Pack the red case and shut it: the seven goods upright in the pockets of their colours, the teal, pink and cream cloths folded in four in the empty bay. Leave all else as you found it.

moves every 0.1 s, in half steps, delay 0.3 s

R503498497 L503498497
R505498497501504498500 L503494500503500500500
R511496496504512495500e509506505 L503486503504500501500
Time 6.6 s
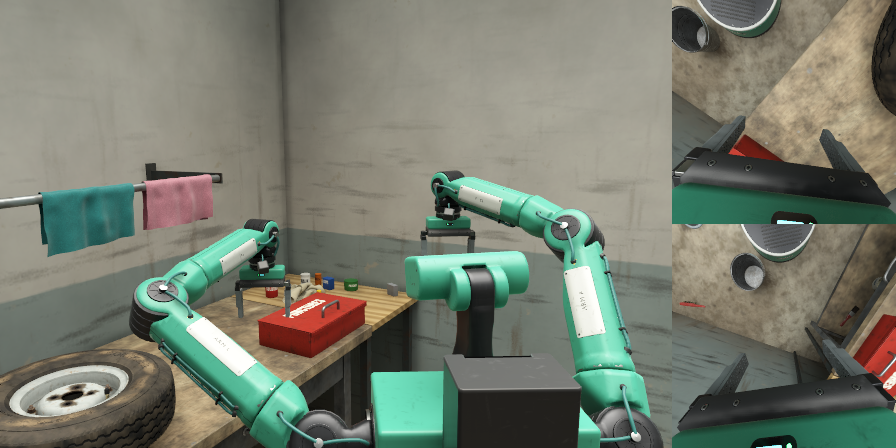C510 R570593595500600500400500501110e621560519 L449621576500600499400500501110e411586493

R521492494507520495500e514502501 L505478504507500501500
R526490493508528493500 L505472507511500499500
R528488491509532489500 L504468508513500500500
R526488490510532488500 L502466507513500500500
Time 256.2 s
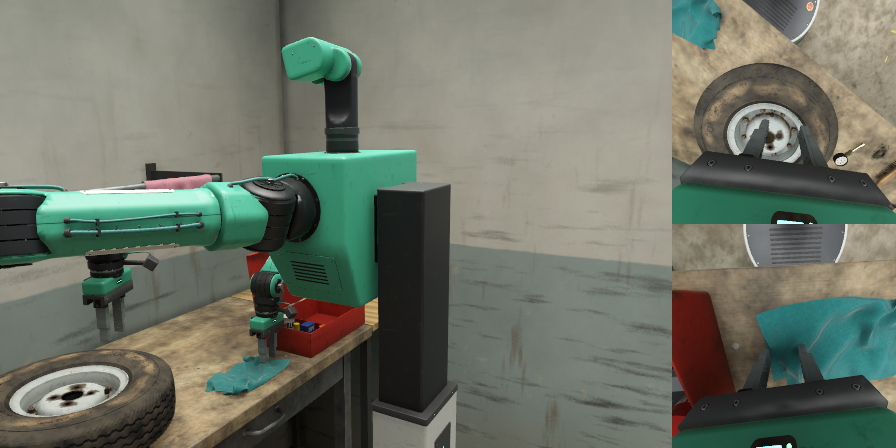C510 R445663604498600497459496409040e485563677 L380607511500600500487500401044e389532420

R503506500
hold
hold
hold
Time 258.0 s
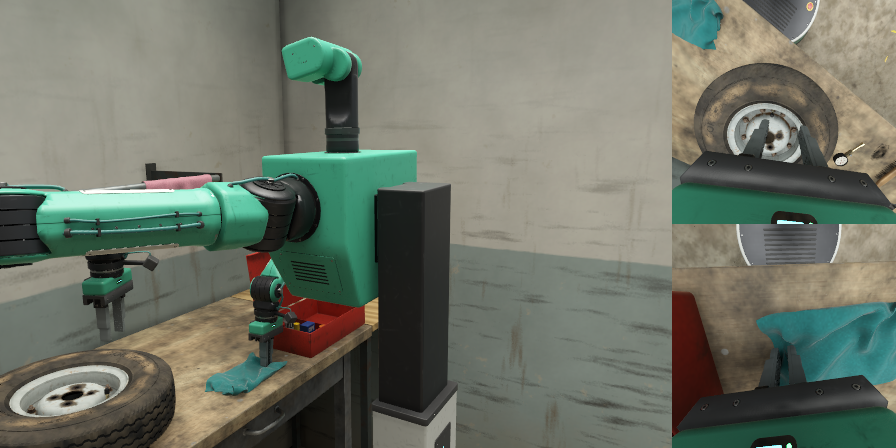C510 R444666602496600492459492409012e486566677 L380607511500600500487500401044e389532420

R501502493
R499502494500500500497
hold
hold
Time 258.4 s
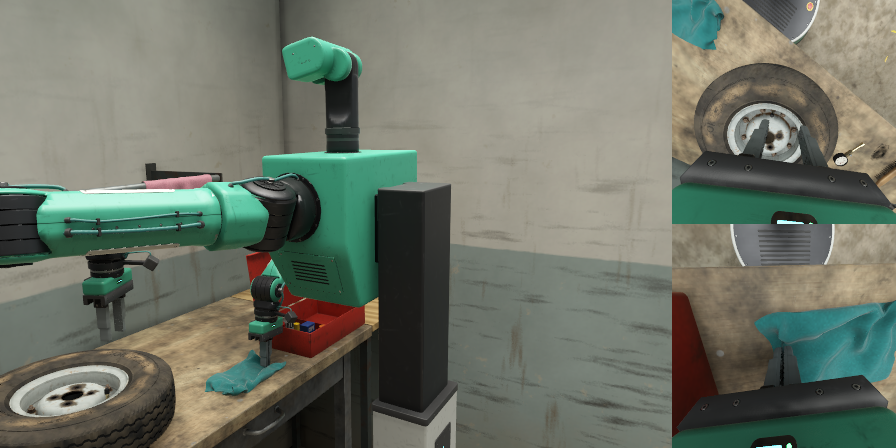C510 R444666601495599489459488409002e487566677 L380607511500600500487500401044e389532420

hold
R503502500
R503502500500500500510
R504502501500500500505
R505502504503500500506
R507504508
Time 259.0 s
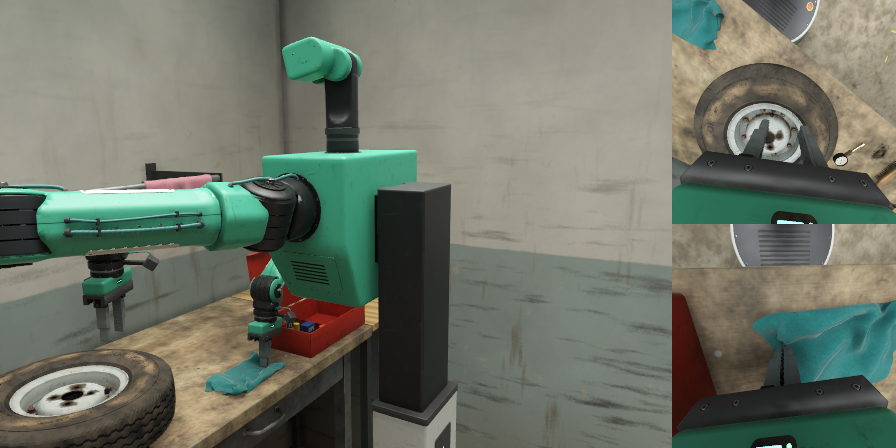C510 R444666600495599489459488409002e486566677 L380607511500600500487500401044e389532420

R508504509503502500508
R508504509504502498500
R507504508504500498509
R507504511504500498500
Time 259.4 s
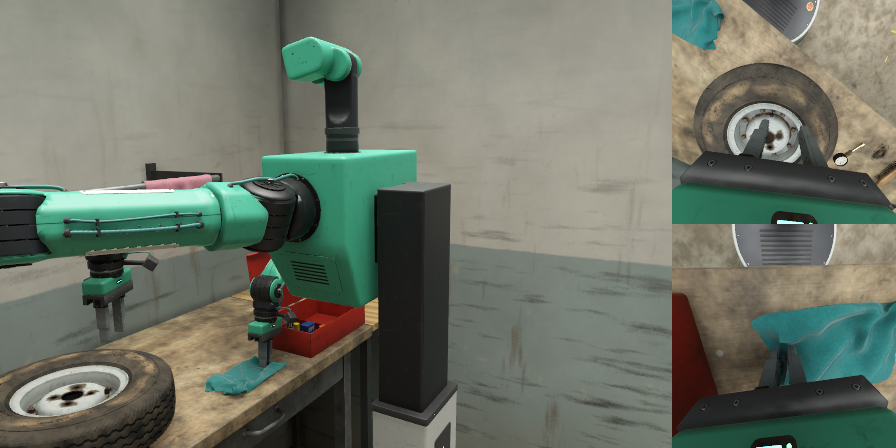C510 R444666600495599490459489409012e486566677 L380607511500600500487500401044e389532420

R507506511504500498508
R507506511504500498500
R507506508504500498504
R507506508
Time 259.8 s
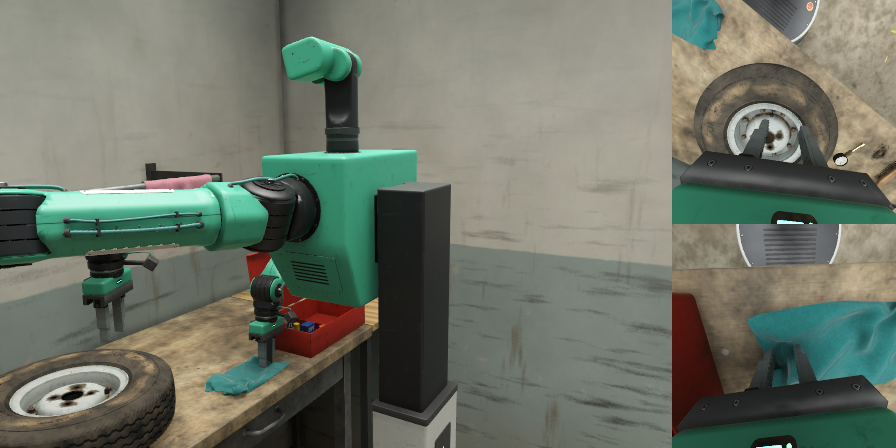C510 R445666602496600493459492409028e486565677 L380607511500600500487500401044e389532420

hold
hold
hold
R503492505501502498500 L511506512499492502500
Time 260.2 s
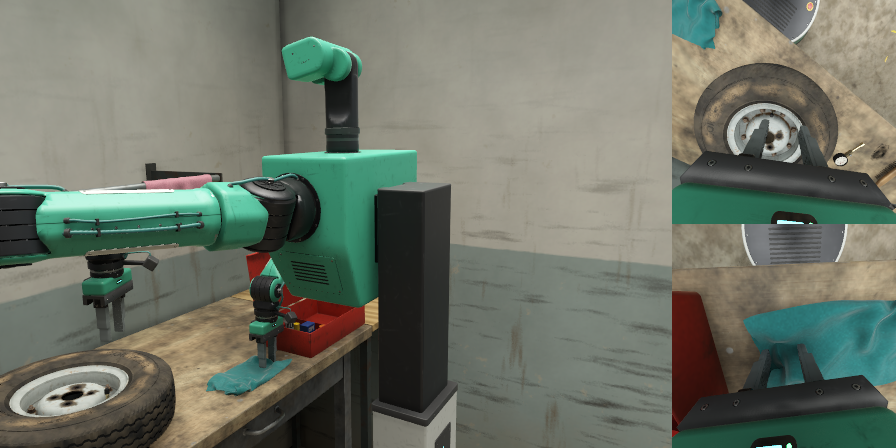C510 R445666603498600496459495409040e485565677 L380607511500600500487500401044e389532420

R503480505501506498500 L520514524499482502497
R501468506503510500500 L528522535500476500500
R501462506503516500500e498476506 L536528542500470500500
R502468504500524497500 L539530544500466500500
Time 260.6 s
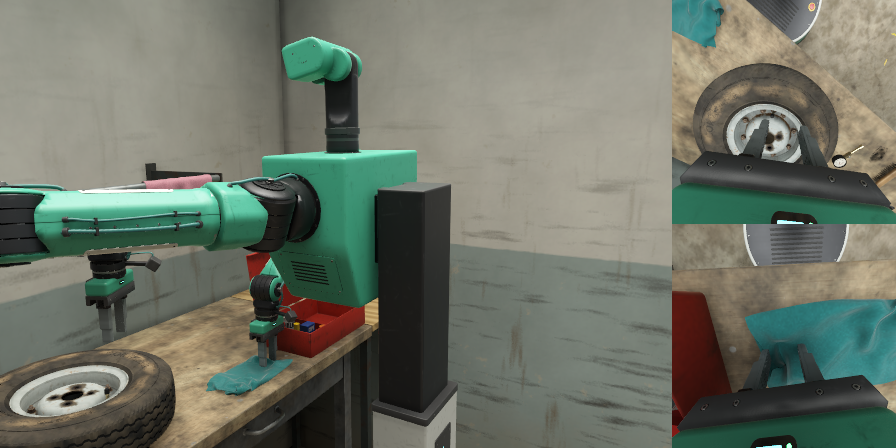C510 R446665604499600497458496409040e485565677 L381607512500600500489500401044e388532422

R502480504498532496497 L538530546500466500497
R502488504500536497500 L536530547502468501500
R502490504498536499500 L539530547500468500500e462504569
R503488503497536497500 L539530544501466498500e468508569
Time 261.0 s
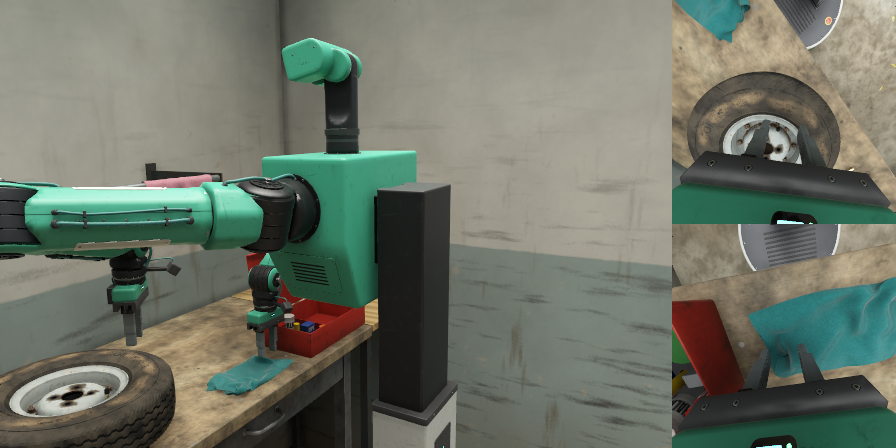C510 R445658605500600498447498415040e485561678 L387613520500600499511499401041e381532432

R503488505497536497500 L536532545501466498497e470512569
R502488504500536497500 L537538543501466498500
R502488504500536497497 L536542542503468500500
R502488501497536497500 L536548542504468498500
